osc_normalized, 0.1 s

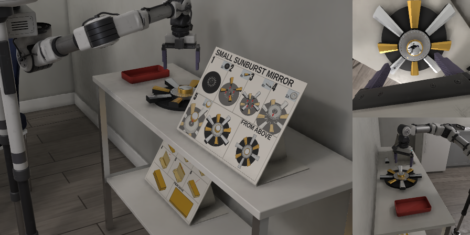R 738 -172 133, 1 -2 -100, 81 -58 2, 110. Base. Camera -85 -1776 698, 41 82 -39, 89 -45 0

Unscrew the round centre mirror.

[0.025, -0.004, -0.010, 0.003, 0.001, -0.097, -1.00, 0.000, 0.000, 0.000]
